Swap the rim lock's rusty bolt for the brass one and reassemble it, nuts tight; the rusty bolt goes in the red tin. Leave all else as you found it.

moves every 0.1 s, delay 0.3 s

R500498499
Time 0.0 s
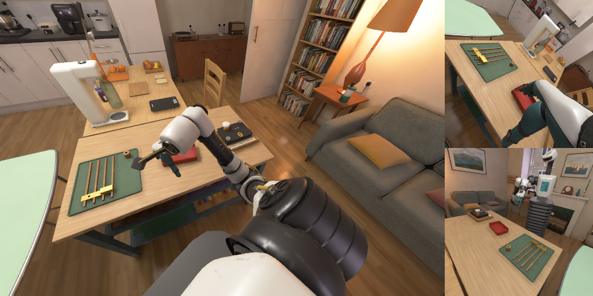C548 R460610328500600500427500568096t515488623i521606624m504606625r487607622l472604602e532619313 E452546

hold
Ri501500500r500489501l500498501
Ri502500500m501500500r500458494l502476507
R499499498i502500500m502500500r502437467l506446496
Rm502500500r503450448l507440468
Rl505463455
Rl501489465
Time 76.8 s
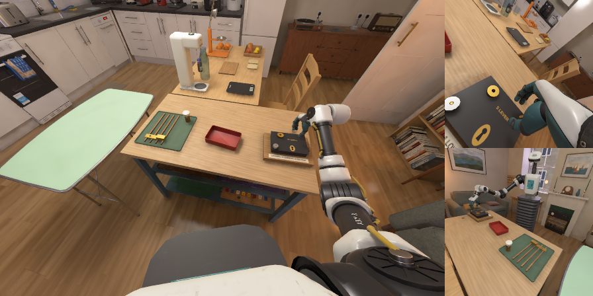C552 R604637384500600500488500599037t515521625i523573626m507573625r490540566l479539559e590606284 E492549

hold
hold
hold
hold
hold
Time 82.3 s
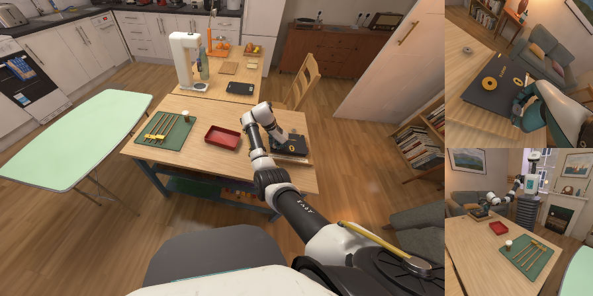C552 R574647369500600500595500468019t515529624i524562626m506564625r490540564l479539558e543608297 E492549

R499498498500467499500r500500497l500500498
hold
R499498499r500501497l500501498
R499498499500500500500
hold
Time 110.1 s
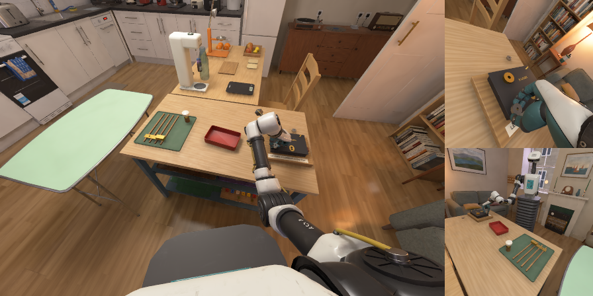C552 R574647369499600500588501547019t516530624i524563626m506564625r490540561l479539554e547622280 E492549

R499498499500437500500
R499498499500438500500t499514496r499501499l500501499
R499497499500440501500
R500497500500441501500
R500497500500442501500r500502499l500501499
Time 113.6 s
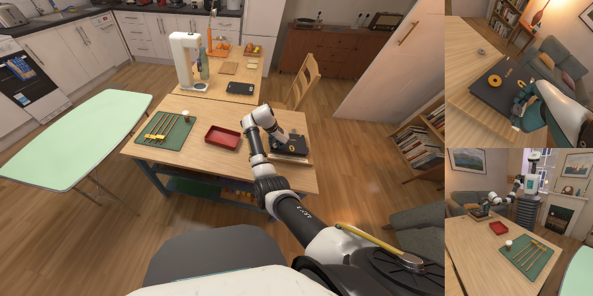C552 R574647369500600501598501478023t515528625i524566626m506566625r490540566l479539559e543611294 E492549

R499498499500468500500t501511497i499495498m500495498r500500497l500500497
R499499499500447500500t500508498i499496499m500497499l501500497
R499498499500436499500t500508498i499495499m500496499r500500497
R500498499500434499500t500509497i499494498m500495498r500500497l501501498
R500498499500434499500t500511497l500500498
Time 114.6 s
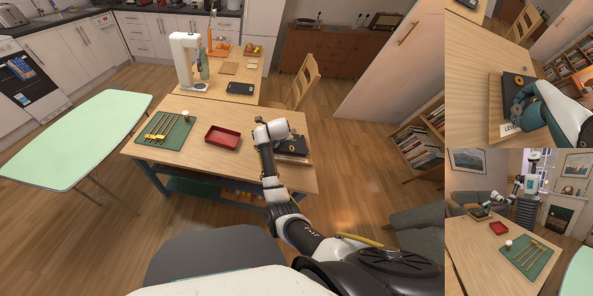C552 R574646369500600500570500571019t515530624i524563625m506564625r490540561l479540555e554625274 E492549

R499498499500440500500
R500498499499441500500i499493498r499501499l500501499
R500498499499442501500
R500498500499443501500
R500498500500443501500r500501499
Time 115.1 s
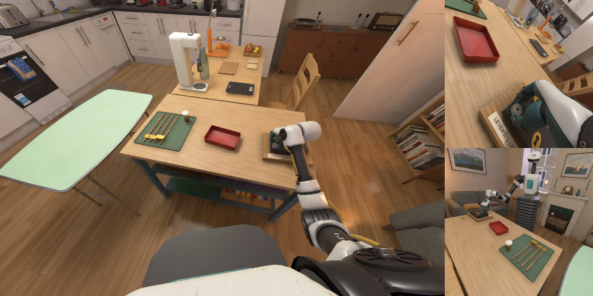C552 R573646369501600501475500597019t514530624i524563625m506564625r490541558l478541552e579620271 E492549

R499498499500445500500
R499498499500449500500
R498498499500463500500
R498497499
R499495498500495500500
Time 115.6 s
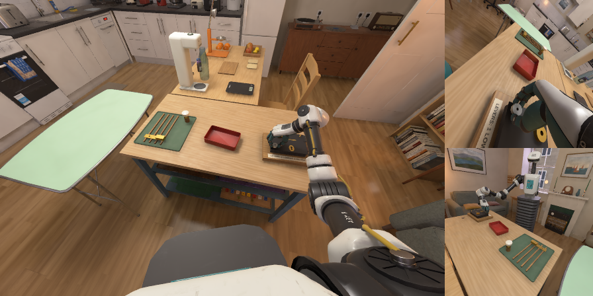C552 R573646369500600500404500528019t514530624i524563625m506564625r490542556l478542551e581607288 E492549

R499492498
R499492499
hold
hold
hold
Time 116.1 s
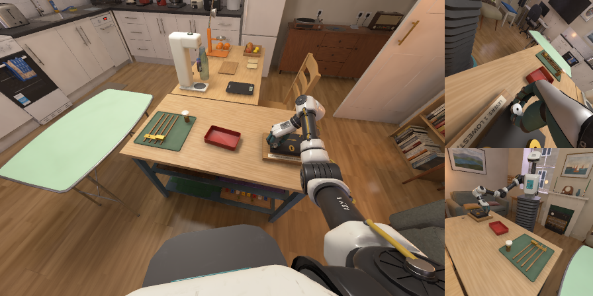C552 R573645369499600501400499495019t515530624i524563625m506564625r490542556l478542551e576600297 E492549

hold
R499488497
R500479493
R502478478500499500500
R505487461500498500500
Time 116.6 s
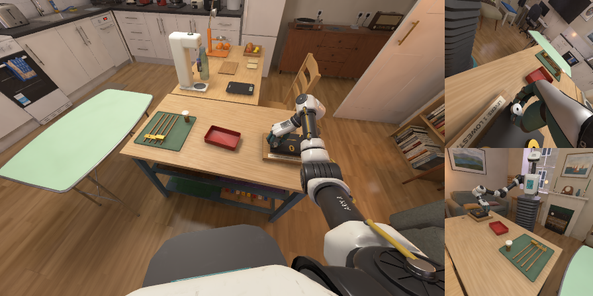C552 R573645369500600500400500495019t515530624i524563625m506564625r490542556l478542551e576600298 E492549

R507495446500496500500
R508499440499496500500
R506507445499496500500
R504517455499497500500
R502527471
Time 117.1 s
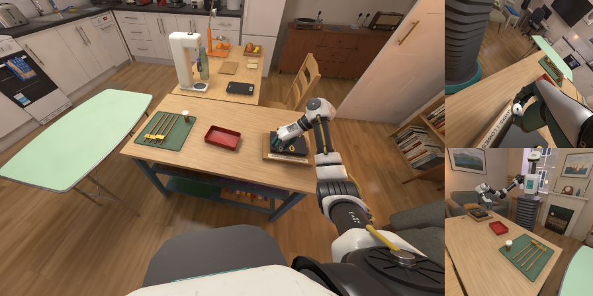C552 R575638354500600501400500492019t514530624i524563625m506564625r490542556l478542551e587606285 E492549

R501534484499499500500
R500536494
R500536498
R500528499
R499520499
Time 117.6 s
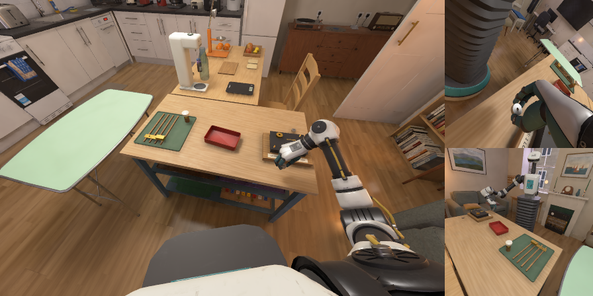C552 R577650339500600500401500488019t514530624i524563625m506564625r490542556l478542551e599609267 E492549

R499512499t502513496m500494497r500501499
R499509499
hold
hold
hold
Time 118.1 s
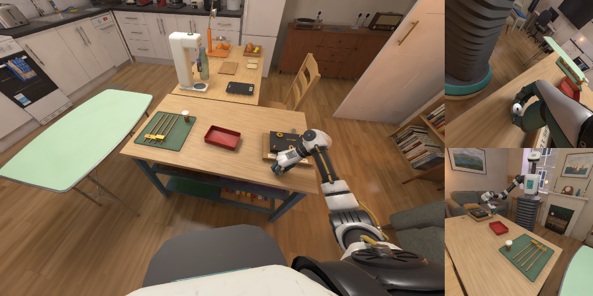C552 R577662338500600500401500488018t515530624i524563625m506564625r490543556l478542551e594614266 E492549

Rt501510497i499495498m500496498
Rt500503499i500498499m500498499
Rt500499500i500501500m500501500
Rt500497500i500503500m500503500
Rt500495500i500505500m500505500
Rt500492500i499509500m500508500r500498504l500498504
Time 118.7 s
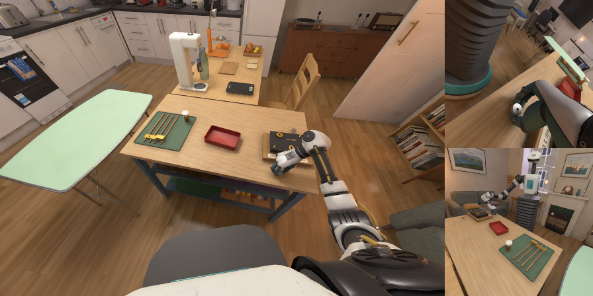C552 R577663338500600500401500488019t515530624i524563625m506564625r490543556l478542551e593614266 E492549

Rt500495500i499506500m500505500l500499503
Rr500498507l501498505
Rr500500504l501500503
Rr500500504l500500503
Rr500500502l500500502
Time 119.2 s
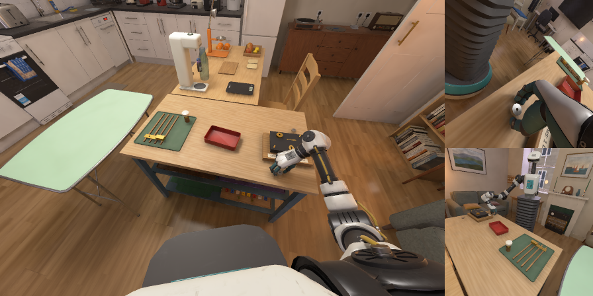C552 R577663338500600500401500488036t514522624i524572625m506572625r490541559l478540554e593614266 E492549

Rt501500500r500500502
Rr500500502l500500501
Rl500500501
R499494499r500499501
R499484499
R500474500
R500468501l501499501
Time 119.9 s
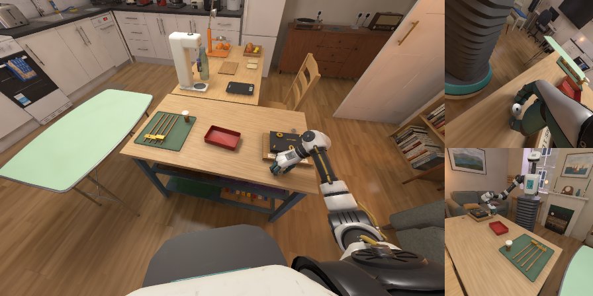C552 R577663338500600500401500488036t515521624i523572625m506572625r490541566l478540558e593614266 E492549

R500466503500502500500
R500466506500504500500
R501467510500506500500
R501468515500509500500
R502472524500514500500t500494500i500506500m500506500
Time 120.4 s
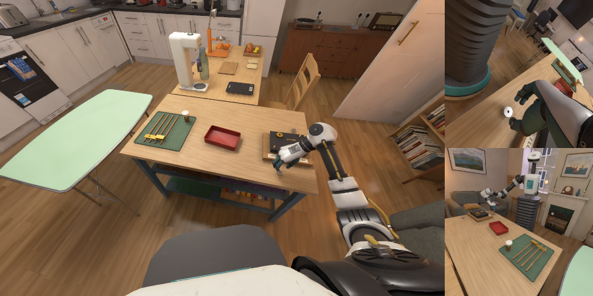C552 R577650339500600500401500489036t515521624i523572625m506572625r490540566l479539560e597611267 E492549

R504476536500520500500
R506484547500525500500
R506491555501530500500
R506497559501532500500
R507498560501533500500
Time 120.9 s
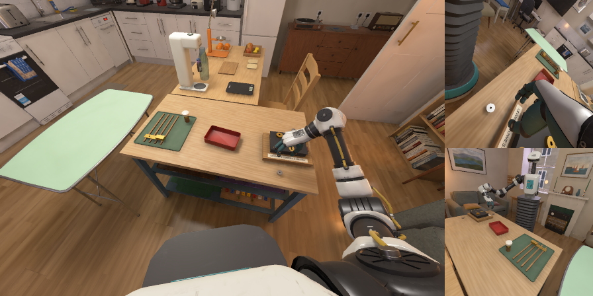C552 R579637351500600500401500512046t515517624i523578625m506577625r490540566l479539560e598606273 E492549

R507498555501530499500
R506498547501527499500
R504499537501522499500
R503499527501516499500
R502499516501509499500
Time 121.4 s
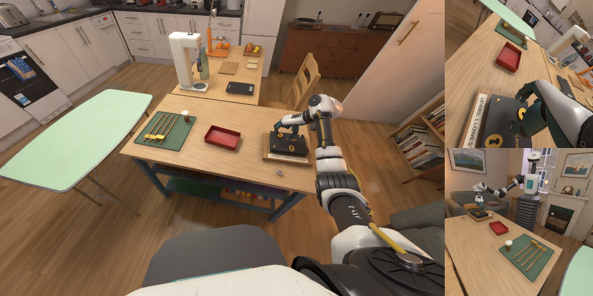C552 R583636378499600499419500558048t515516624i523578625m506578625r490540566l479539560e586603289 E492549

hold
hold
hold
R499498499
hold
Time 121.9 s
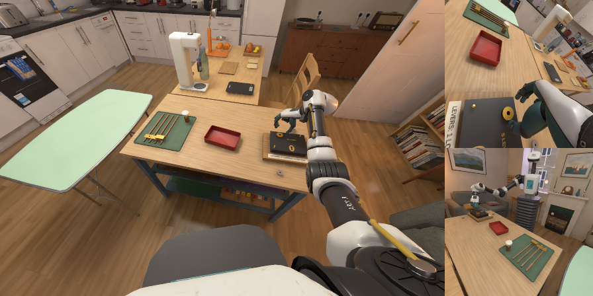C552 R584636388500600500432500573048t515516624i523578625m506578625r490540566l479539560e580598297 E492549

hold
hold
R499505498500501500500
R500511499
R500516499
R500515499
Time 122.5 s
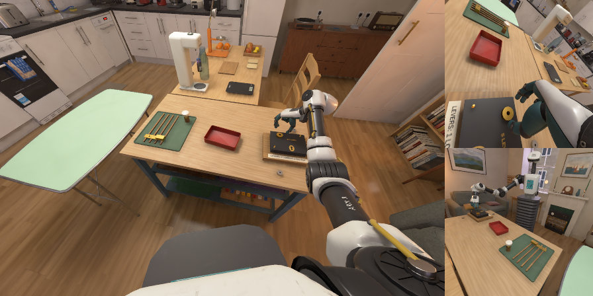C552 R584636388500600500432500573048t515516624i523578625m506578625r490540566l479539560e580598297 E492549

R499515499
R499514498
R499511499
R499508499
R499503499
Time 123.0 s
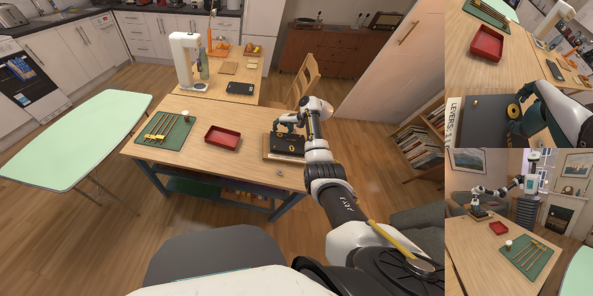C552 R585645388500600500432500573048t515516624i523578625m506578625r490540566l479539560e578599297 E492549

hold
hold
Rt500505500i500495500m500496500
hold
Rt500505500m500496500
Rt500504500i500496500m500496500
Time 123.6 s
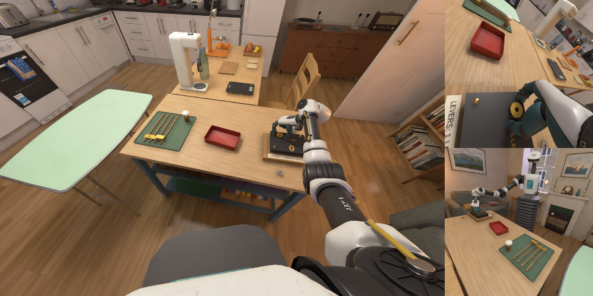C552 R585648388500600500432500573048t515515624i523578625m506578625r490540566l479539560e578600297 E492549

Rt500504500i500496500m500496500
Ri500496500m500496500
Rt500504500i500496500m500496500
Rt500504500i500496500m500496500
Rt500504500i500496500m500496500
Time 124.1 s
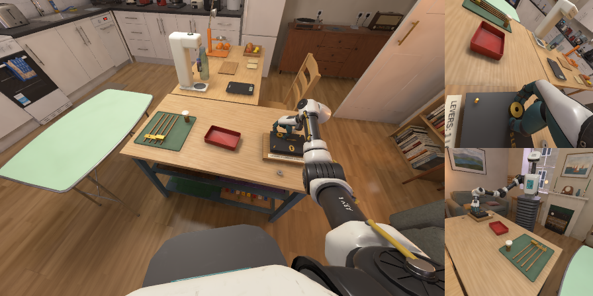C552 R585648388500600500432500574036t515521624i523571625m506572625r490540566l479539560e578600297 E492549

Rt500505500i500498500m500496500
Rt500501500i500499500m500501500
Rt501512497i499494498m500496498r500500499l500501499
Rt502524493i499488497m500490496r500500497l500500497
Rt503532488i498484495m499486494l501500497
Rr500500497l501500497
Rt503531489i498483495m500486495r500500497l501501497
Rr500500497
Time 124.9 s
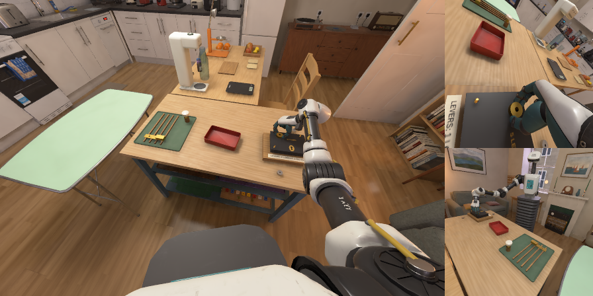C552 R585648388500600500432500574025t515526624i524566625m506566624r490540565l479539558e578599297 E492549

Rr500500497l500500498
Rt504531488r500500497l500500498
R499498498
R500493497503500503500
R501486496507500506500r500501498l500501499
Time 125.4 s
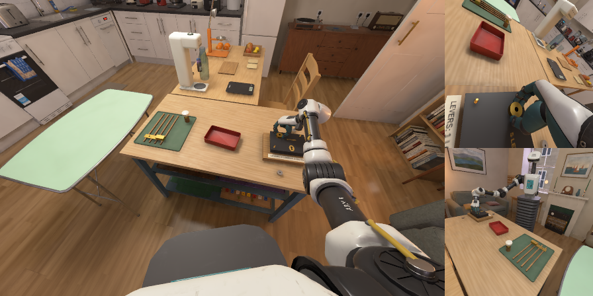C552 R585648389500600500432500574024t515526624i525565625m507564625r490540560l479540554e578600297 E492549

R503478495510500509500t504528490i497485495m499487495
R504473494512500511500t504529489i497484494m499486494l500501499
R506473492512500512500t504531489i497483494r499501499l500501499
R507473491513500512500t504531488
R509474489513500512500r499502499
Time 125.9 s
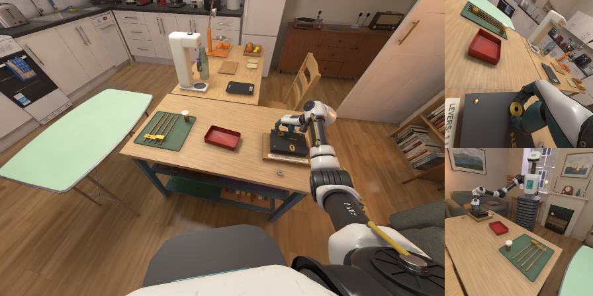C552 R585643387492599509433488573024t515527624i525566626m507565625r491540557l479541552e582602292 E492549

R509476488513500512500
R510478486512500512500
R511479486512500512500
R512480485512500512500
R511481485512500512500
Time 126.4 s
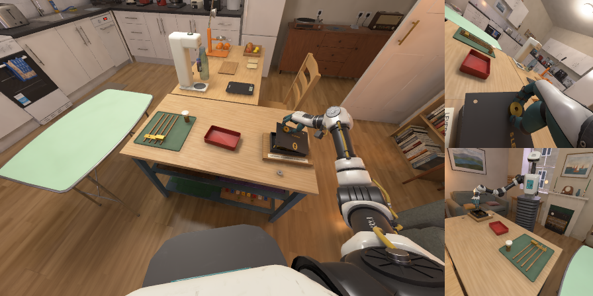C552 R588632384473592529438460568024t515526624i525566625m507565625r490542556l478542551e597602279 E492549

R510481486511500511500
R508480488509500509500
R505479492506500506500
R502478495
R499478498
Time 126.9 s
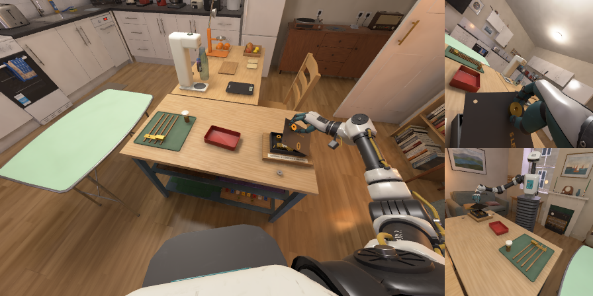C552 R593624379458578546447438558024t515526624i525566625m507564625r490542556l478542551e610596267 E492549

R499479498
R498485498
R499492498500500500500
hold
hold
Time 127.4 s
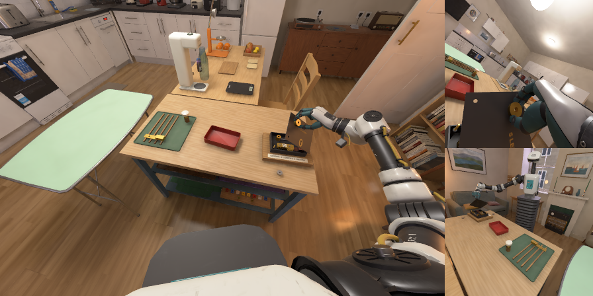C552 R594615378455575549450433555024t516526624i525565625m507564625r490542556l478542551e615591264 E492549

hold
hold
R494491496500499500500
R487486492500498500500
R475487487500496499500
R465492482500494499500
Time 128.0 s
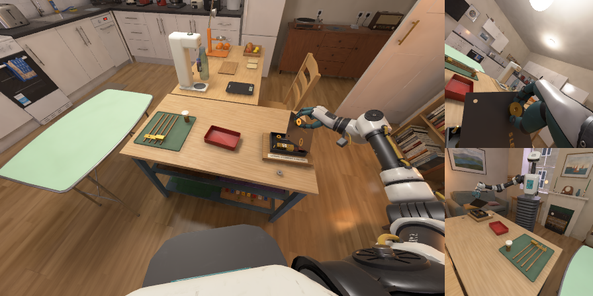C552 R594615378454574549450433555024t516526624i525565625m507564625r490542556l478542551e615590264 E492549

R457496479500492500500
R454497478500492500500
R453497479500492500500
R453496479500492500500
R454496478500491500500
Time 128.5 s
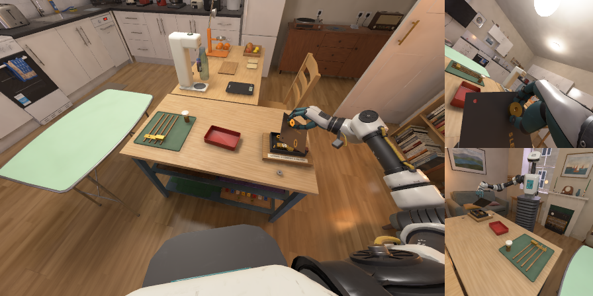C552 R582612372451574546446433551024t516526624i525565625m507564625r490542556l478542551e618589260 E492549

R453497477500491500500
R453497478500492500500
R453497478500492500500
R453497478500492500500
R454497479500492500500
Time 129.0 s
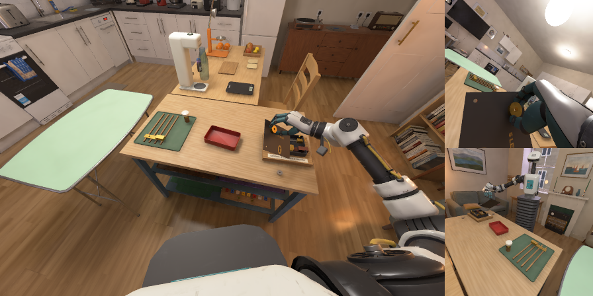C552 R560612362445574539440433543024t516526624i525565625m507564625r490542556l478542551e616593257 E492549

R457500481500492500500
R464504484500494500500
R476514489500496500500
R487522492
R496527497500499499500
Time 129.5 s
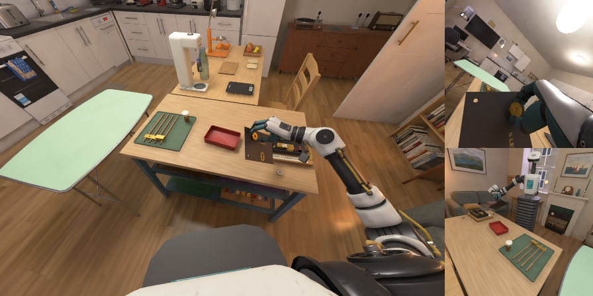C552 R538612352440573532435432534024t516526624i524565625m507564625r490542556l478542551e607606256 E492549

R499528498
R499527499
R499524498
R499519499
R498514500
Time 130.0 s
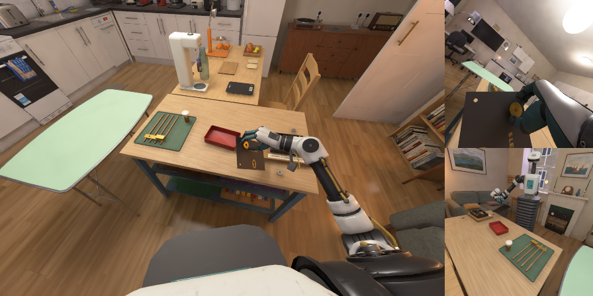C552 R531623349439573530434432531024t516526624i524565625m507564625r490542556l478542551e598616254 E492549

R494511502498500496500
R488512504496500491500
R483514506494500487500
R481516507493500485500
R483517508493500484500
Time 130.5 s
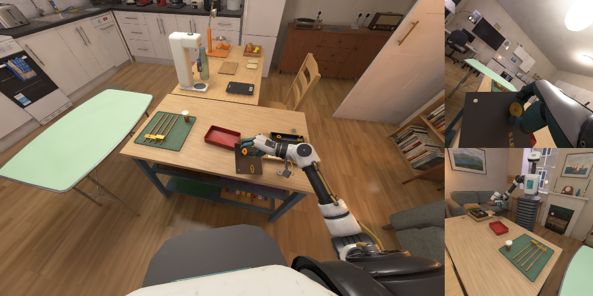C552 R531634350440574529433433532024t516526624i524565625m507564625r490542556l478542551e592620253 E492549

R484518507493500484500
R486519506493500484500
R486519505492500484500
R487520505492500483500
R488520505493500484500
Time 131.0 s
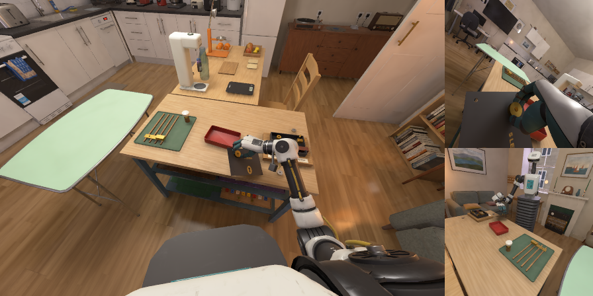C552 R524643353459589520420454538024t516526624i525565625m507564625r490542556l478542551e571628260 E492549

R490520504493500484500
R492519502494500485500
R493515501495500488500
R495511500496500491500
R497508501497500493500
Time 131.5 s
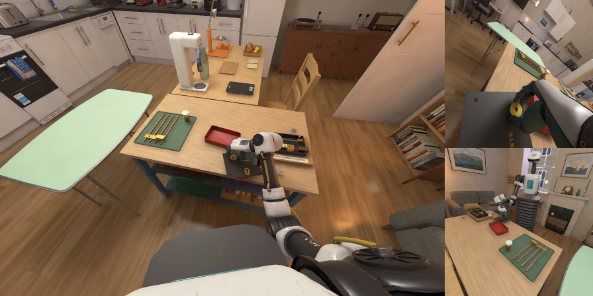C552 R519654356483598507411482542024t516526624i525565625m507564625r490542556l478542551e550629267 E492549

R498506500498500494500
R498503500499500496500
R498500499
hold
hold
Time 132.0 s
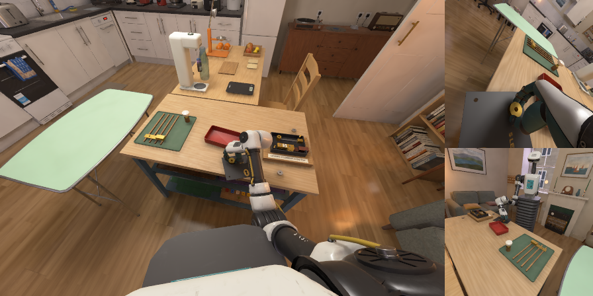C552 R518661356498600500410498543024t516526624i525565625m507564625r490542556l478542551e540627271 E492549

R499498499t502517495i498491497m500493497
Rt500499500i500499500m500499500
Rt500498500i500502500m500502500
Rt500496500i500504500m500504500
Rt500492500i500510500m500511500r500499502l500499501
Rt499489500i500511500m500513500r501497503l500499503
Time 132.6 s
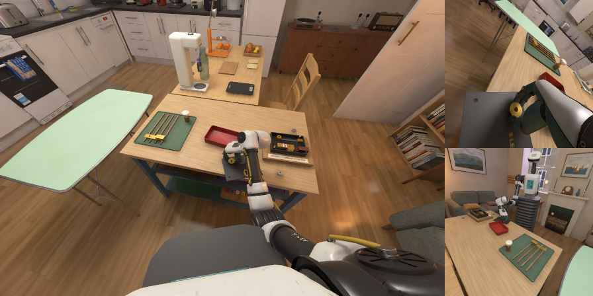C552 R518662356500600500410500543027t516524624i525566625m507565625r490542556l478542551e539627271 E492549

Rt499494500i499508500m500509500r500499506l500499503
Ri499503500r500499504l501499506
Rt500501500
Rr500500502l500500503
Rr500500502l500500502
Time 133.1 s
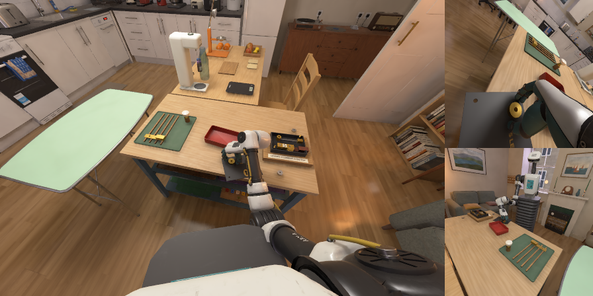C552 R518662356500600500410500543049t515514625i524578625m507578625r490540559l478541554e539627271 E492549

Rr500500502
Rr500500502
Rr500500502l501499501
Rr500500502
R500497499
R500488499
R499478499
R499469500
